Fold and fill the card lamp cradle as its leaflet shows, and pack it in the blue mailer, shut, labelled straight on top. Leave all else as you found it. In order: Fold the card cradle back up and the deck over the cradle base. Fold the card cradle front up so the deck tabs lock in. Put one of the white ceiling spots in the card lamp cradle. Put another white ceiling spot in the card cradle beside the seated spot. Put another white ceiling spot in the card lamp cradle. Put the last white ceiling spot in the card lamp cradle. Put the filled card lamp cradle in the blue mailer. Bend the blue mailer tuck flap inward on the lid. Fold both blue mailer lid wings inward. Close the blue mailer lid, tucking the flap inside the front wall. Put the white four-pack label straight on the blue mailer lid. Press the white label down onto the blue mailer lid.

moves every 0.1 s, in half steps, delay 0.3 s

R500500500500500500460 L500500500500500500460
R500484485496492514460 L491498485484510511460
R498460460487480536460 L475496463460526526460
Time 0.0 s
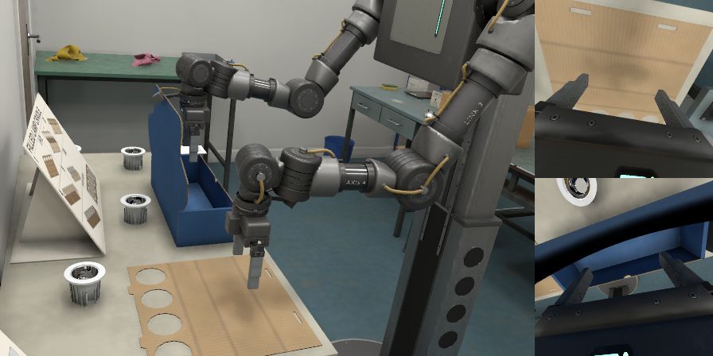C522 R459619567500600500471500596110e530579591 L503639465500600500529500404110e579587481

R504438436482468556460 L466492448445542535460
R510422422485460565460 L465490445444550534460
R522416414490454568460 L461486444446556529464
R529416412495450566460 L459486445448562523500
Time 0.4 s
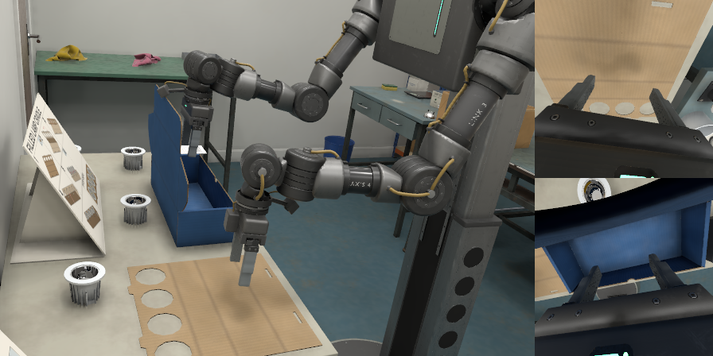C522 R458614562485599494463500593072e534581591 L499639461488598483519485403083e582588476

R540422413502448560464 L457480444451570518500
R550428415509448554500 L460472446454574511500
R562438413512448549500 L466464448461578505500
R571446413516446544500 L471456450464580497500
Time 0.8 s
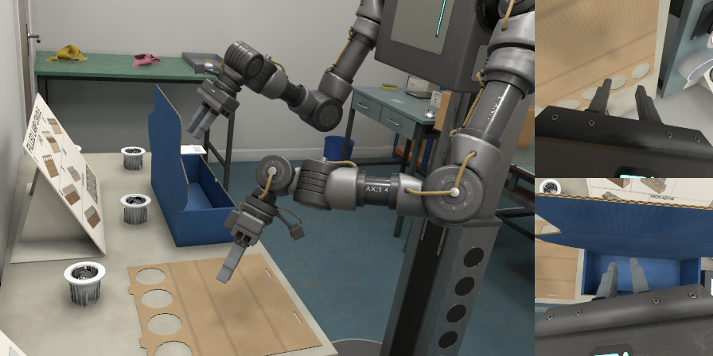C522 R464597545447582478439482577014e544588597 L491636450459582460487451414040e587583451

R579462414519444537500 L478450460468580493500
R585476415522440534500 L483442469472582490500
R589496415525438528500 L490436478474582484500
R588518418527438523500 L498432490476582479500
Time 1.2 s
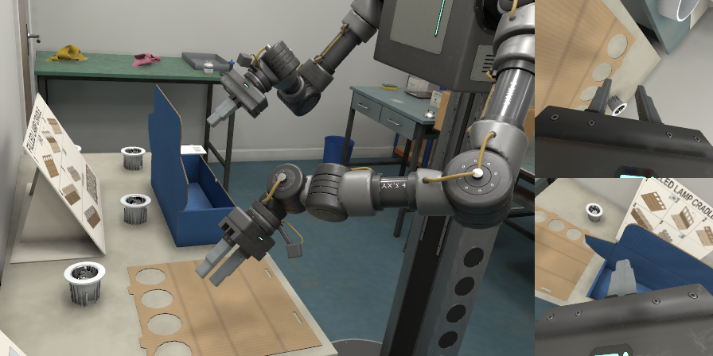C522 R476585528433565463427453549000e530582615 L485628440437570467449431448040e589570431

R586544422529440515500e489490454 L501430507478580475500
R579566430529442508500e504500451 L506432520478578471500
R569586443529448499500e516510453 L510440537478574466500
R559598454529452493500e517510455 L511446550476574461500
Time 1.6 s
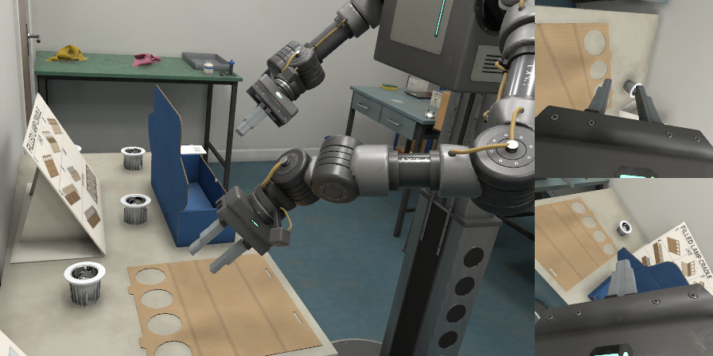C522 R494585511441561447425434507000e517572614 L484616436434574492426433498040e589557418

R543578471523466493500 L511458564474570458500
R521540487 L510468572477564457500e382426545
L507478573479556458500e379418557
L505482568479546463500e389418565
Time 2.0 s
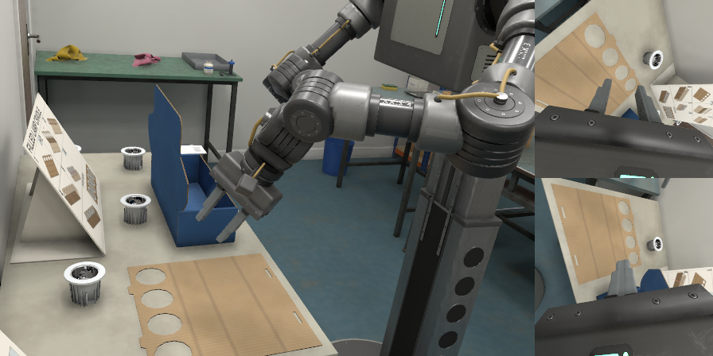C522 R508602500461572443430437468000e518572604 L486604444453588508424455548040e577542414

L505490568479542463500e392422582
L506496572480544461500e391426605
L502498555483534469500e417442595
L501498529492516483500
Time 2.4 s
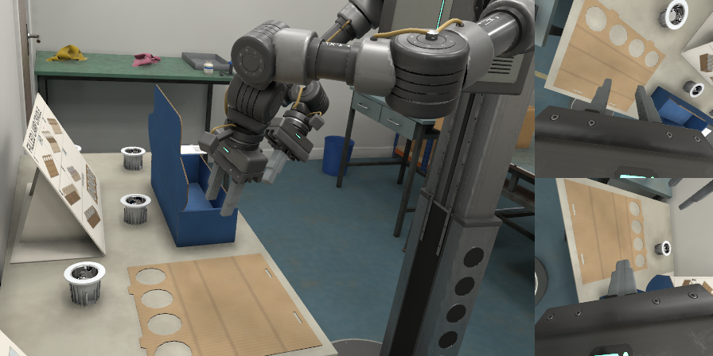C522 R509605499464574443430438464000e519573602 L488601458482598507440483578040e555527424

L501498507498504495500
L503500497
hold
hold
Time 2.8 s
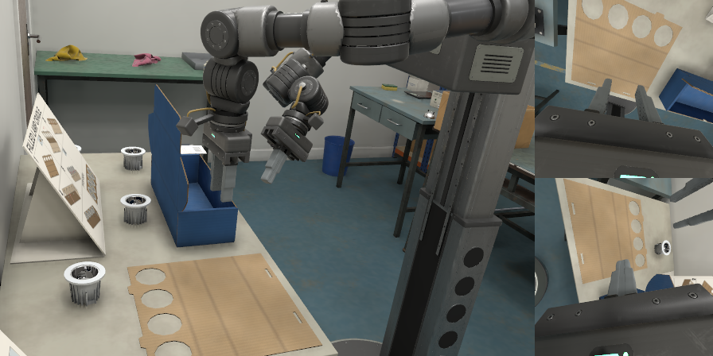C522 R509605499464574443430438464000e519573602 L488600467500600500454500589040e539516440

hold
R496500505 L498500506
L498500504
L499500502
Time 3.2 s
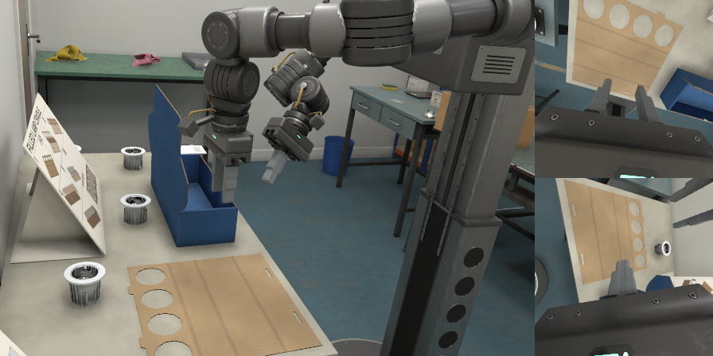C522 R509605498464574443430438464000e519573602 L488601466500600500454500589040e539516440

hold
hold
hold
B499500502
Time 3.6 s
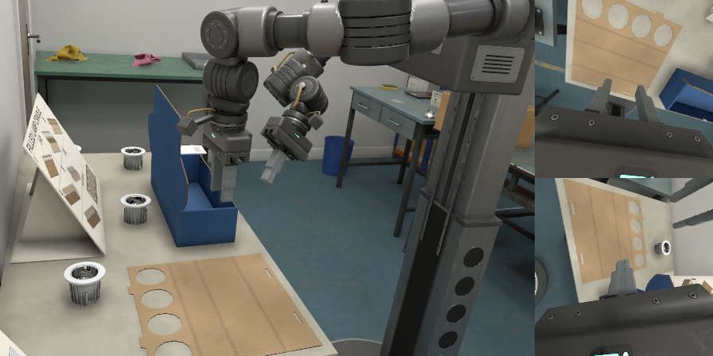C522 R509605499464574443430438464000e519573602 L488601467500600500454500589040e539516441

B492500511
B481500526
L508496497 B469499543
R514494497 L514494497 B459498557
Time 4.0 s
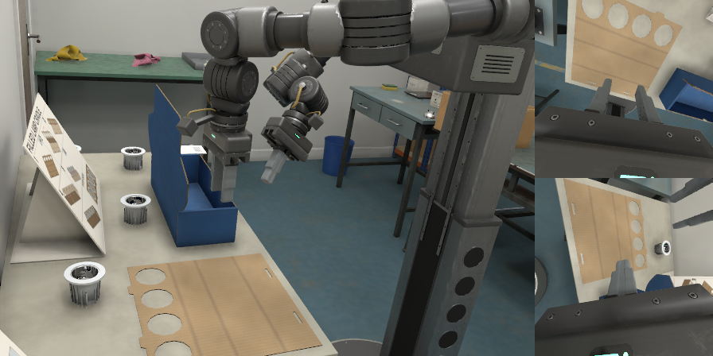C522 R509605499464574443430438464000e519573602 L488601467500600500454500589040e539516441

L517494496 B454497564
R511496500500498500500 B452497566
B455497560
R492502503 B461498551
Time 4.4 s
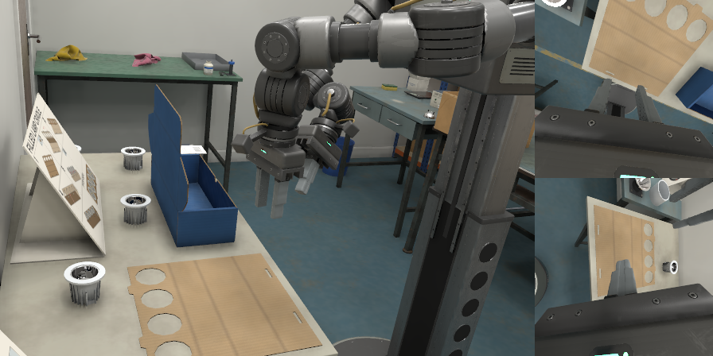C522 R532605489473574439436438454000e526573594 L516601454501600500442500581040e565516436

B470499538
R491502500 L490502502 B482499523
B495500510
R492502499 L492504499 B509500505
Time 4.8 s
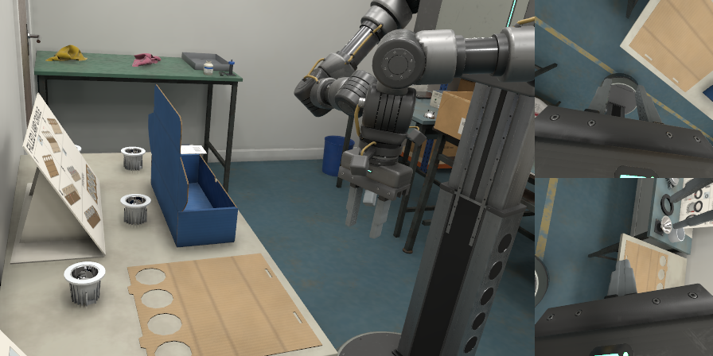C522 R564604482484574435445438443000e539573584 L554600445500600500428500570040e607516436

B521500508
B533500515
B543501520
L501502494 B551501524
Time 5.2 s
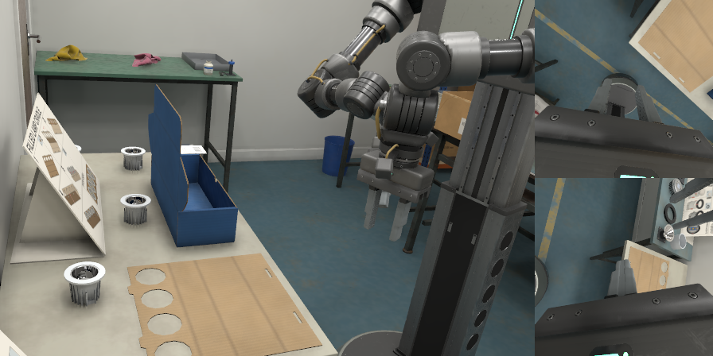C522 R567604480486574434447438442000e541573581 L558600443500600500426500568040e615516436

B557501526
B561501527
R500502500 B563502528
B562502528
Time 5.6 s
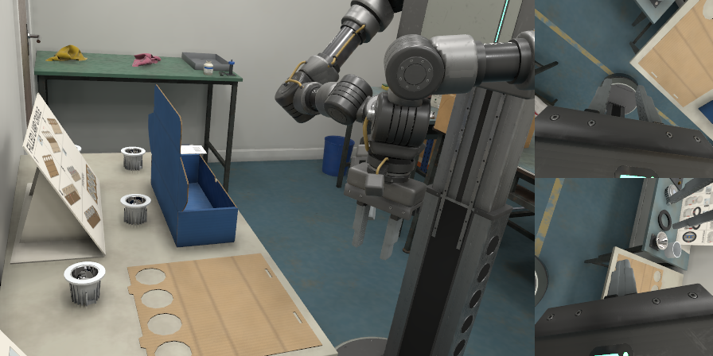C522 R557604463491574433451438438000e527573564 L550600425500600500422500563040e609516424

B560501526
B554501523
B546501521
B538501517
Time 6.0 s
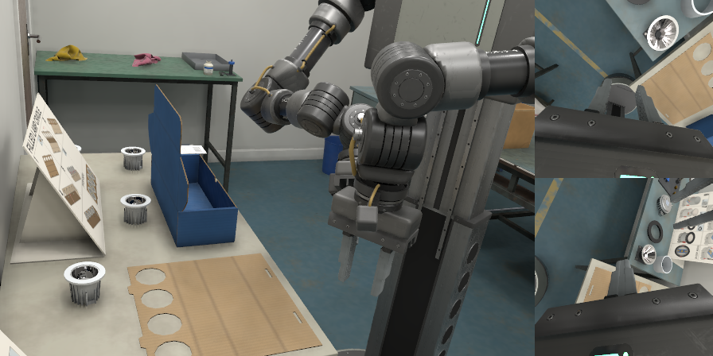C522 R545605438497574433456439434000e507573537 L542601400500600500417500556040e601516404

R502496505 L502496505 B527500511
B515500506
hold
R504496506499502502500
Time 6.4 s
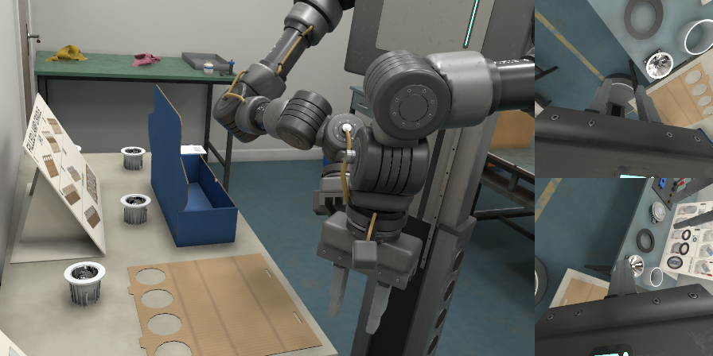C522 R538605420501574433460439432000e493573515 L537601382500600500414500551040e595516388

hold
hold
hold
hold
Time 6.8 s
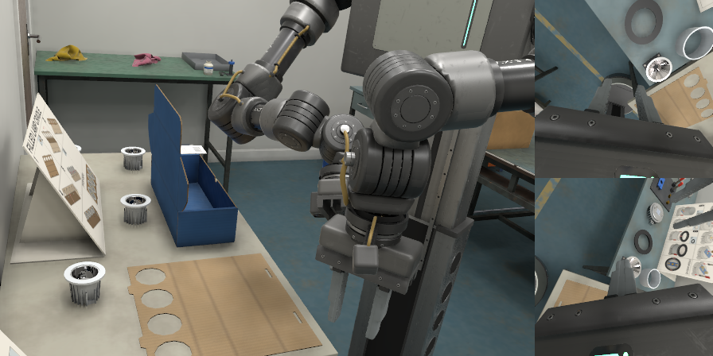C522 R538605419500574433460438432000e491573511 L537600380500600500414500551040e594516385

hold
hold
hold
hold
